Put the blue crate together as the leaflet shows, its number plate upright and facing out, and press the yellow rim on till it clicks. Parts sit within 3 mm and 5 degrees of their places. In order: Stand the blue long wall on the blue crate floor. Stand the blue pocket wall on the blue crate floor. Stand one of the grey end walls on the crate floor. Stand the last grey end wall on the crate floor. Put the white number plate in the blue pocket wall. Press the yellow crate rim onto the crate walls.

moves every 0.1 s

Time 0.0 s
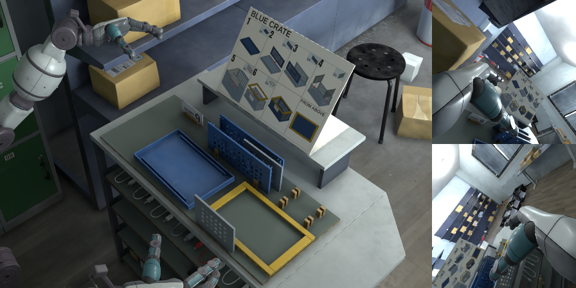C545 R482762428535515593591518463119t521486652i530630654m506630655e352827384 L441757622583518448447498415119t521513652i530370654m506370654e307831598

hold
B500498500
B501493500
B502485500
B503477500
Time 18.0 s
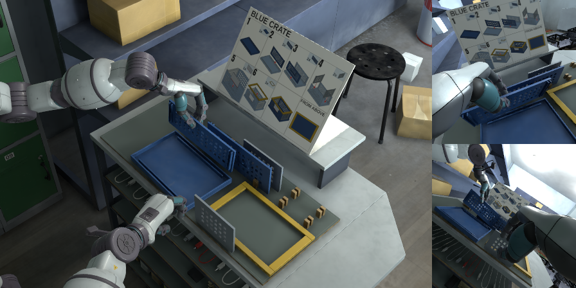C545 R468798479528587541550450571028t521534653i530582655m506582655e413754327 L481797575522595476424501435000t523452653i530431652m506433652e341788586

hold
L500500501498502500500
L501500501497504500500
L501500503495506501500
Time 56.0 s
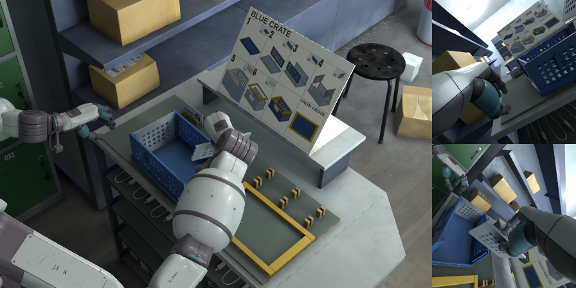C545 R502778531512589545464462585002t523548653i530570652m506569653e463755385 L406816584538587533434550443028t521466653i530418654m506418655e256782582

R486503490506482501500
R487505491506483500500
R489507492505486500500e497508503
R493509495503490500500
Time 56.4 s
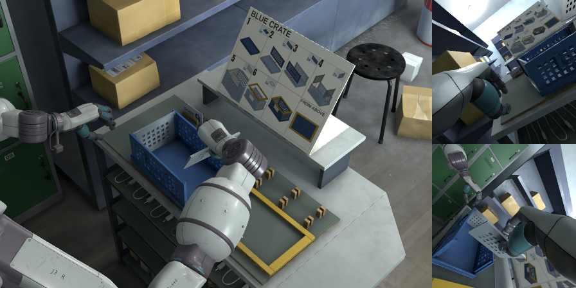C545 R497778528503585553447456573002t523548653i530570652m506569653e460760386 L406816584538587533434550443028t521466653i530418654m506418655e256782582

R496512497501494501500
R498509499
hold
R500500500500500500500
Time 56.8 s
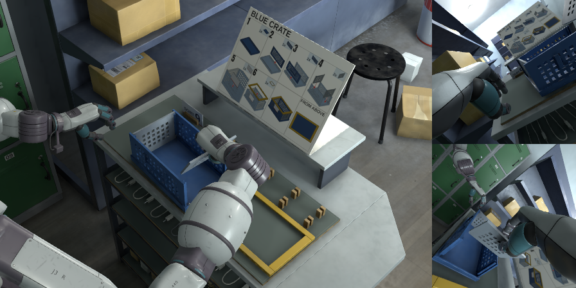C545 R496782527498584554442455568002t523548653i530570652m506569653e460761387 L406816584538587533434550443028t521466653i530418654m506418655e257782582

hold
hold
R501502500498499500500
R502504500497498499500
R502505500496498499500
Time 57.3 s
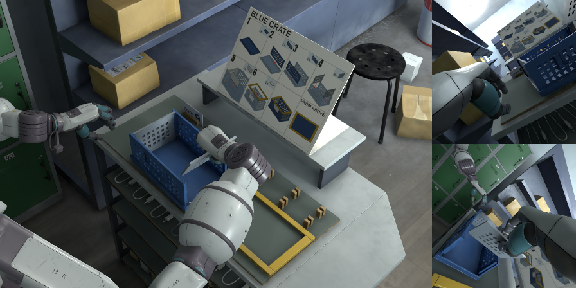C545 R496783527498585553441456568002t523548653i530570652m506569653e460761388 L406816584538587533434550443028t521466653i530418654m506418655e257782582

R502505499496498499500
R502504499
R502503499
R501504499499500500500
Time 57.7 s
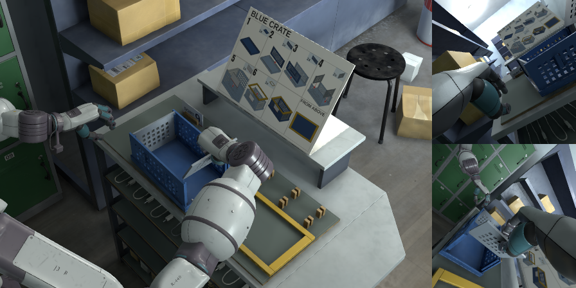C545 R497785526498587550440459568002t523548653i530570652m506569653e461760389 L406816584538587533434550443028t521466653i530418654m506418655e257782582

R501503498
R501503498
R502502497
R503501497
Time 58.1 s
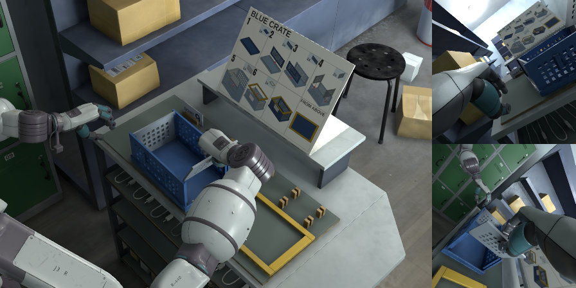C545 R497786526498587549440460569002t523548653i530570652m506569652e461760389 L406816584538587533434550443028t521466653i530418654m506418655e257782582

R502500497499500499500
R498498502495500496500
R493496509491500492500
R489495513488500490500
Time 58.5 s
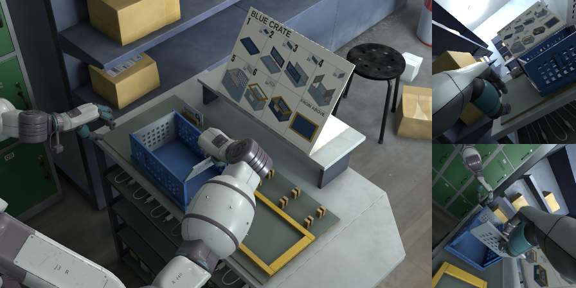C545 R497786526502590544438467571002t523548653i530570652m506569652e463758390 L407816584538587533434550443028t521466653i530418654m506418655e257782582

R488496514487500489500
R489498513486500489500e514480514
R489501514487500489500e514482517
R489503514487500489500
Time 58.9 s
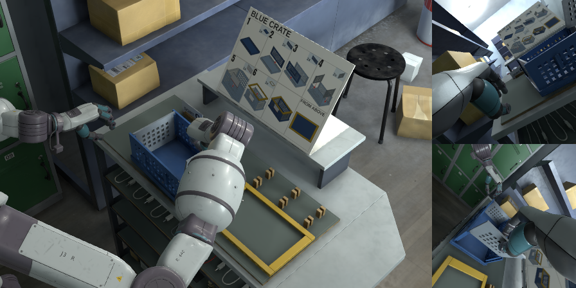C545 R493785531517595527434491575002t523548653i530570652m506569652e468750395 L406816584538587533435550443028t521466653i530418654m506418655e257782582

R489506513488500490500
R492503509492500493500
hold
hold
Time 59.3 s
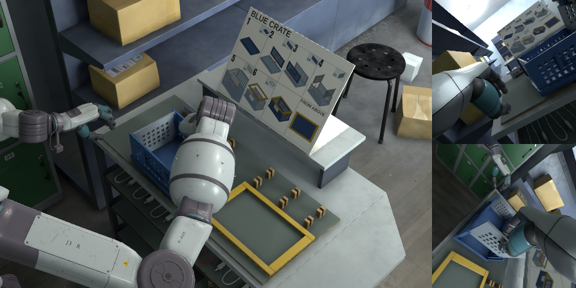C545 R490787534527595516434506575002t523548653i530570652m506569652e471748401 L406816584537587533434550443028t521466653i530418654m506418655e257782582

hold
hold
R500508501
R500517501
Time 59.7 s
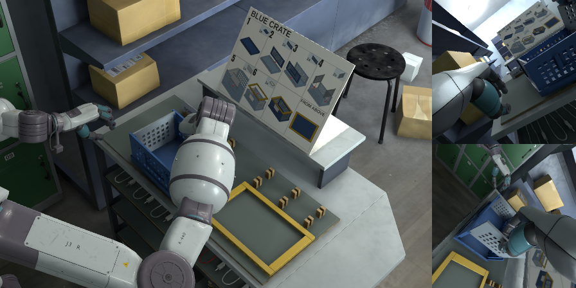C545 R490787534526595516434506575002t523548653i530570652m506569652e471748401 L406816584538587533434550443028t521466653i530418654m506418655e257782582

R500527500
R500531500500500500500
R500534500
R500534501499500500500
